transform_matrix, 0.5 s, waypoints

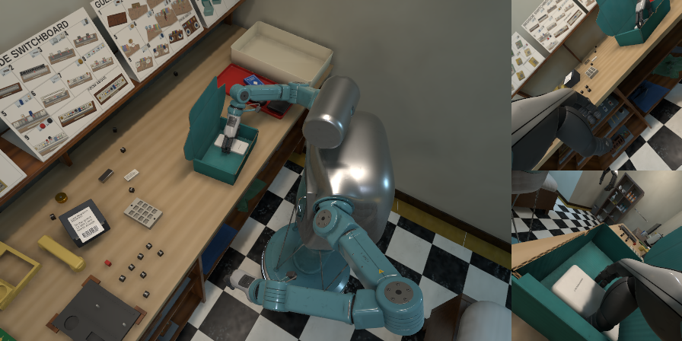R 445 -257 819, 0 0 -100, 30 96 0, 79, tips 15 -1 125, 21 93 125, 4 94 125. L 335 397 938, 0 0 -100, -87 50 0, 40, tips 15 -19 124, 21 -74 125, 4 -74 125. Base. Camera 354 730 2017, -2 -58 -81, -99 -8 8
right matrix: -0.955 0.295 0.000 0.445 0.295 0.955 0.001 -0.257 0.000 0.001 -1.000 0.819; gripper: 0.079; thumb: 0.015 -0.001 0.125; index: 0.021 0.093 0.125; middle: 0.004 0.094 0.125
left matrix: -0.501 -0.866 0.003 0.335 -0.866 0.501 0.000 0.397 -0.001 -0.003 -1.000 0.938; gripper: 0.040; thumb: 0.015 -0.019 0.124; index: 0.021 -0.074 0.125; middle: 0.004 -0.074 0.125
base: 0.000 0.000 0.000

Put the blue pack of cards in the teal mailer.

right matrix: -0.954 0.300 0.002 0.443 0.300 0.954 0.001 -0.262 -0.001 0.001 -1.000 0.899; gripper: 0.078; thumb: 0.015 0.000 0.125
left thumb: 0.015 -0.020 0.124; middle: 0.004 -0.075 0.125
